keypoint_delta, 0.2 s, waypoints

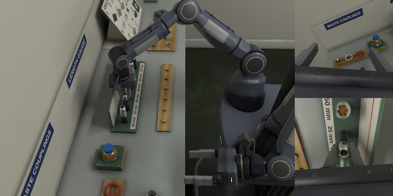R -148 943 867, 0 100 0, -100 0 3, 24. L 84 726 395, -97 21 15, 22 43 88, 110. Base. Camera 1047, -4 74 67, 100 5 0

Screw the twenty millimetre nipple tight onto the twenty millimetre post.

R500500499505499474494499527 B500500500
